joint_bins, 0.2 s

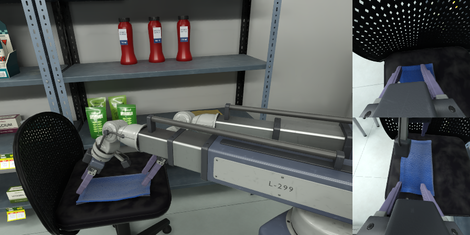R joints -58 132 135 20 -60 -36, 410 534 531, 2 58 -81, 100 -3 0, 52. L joints 52 71 77 -17 -58 41, 414 740 531, 12 57 -81, 99 -6 11, 52. Torso joints 235. Camera -247 513 1028, 91 -13 -40, -15 -99 -3

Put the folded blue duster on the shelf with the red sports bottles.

135 138 137 128 121 122 164 119 136 136 127 121 136 165 128
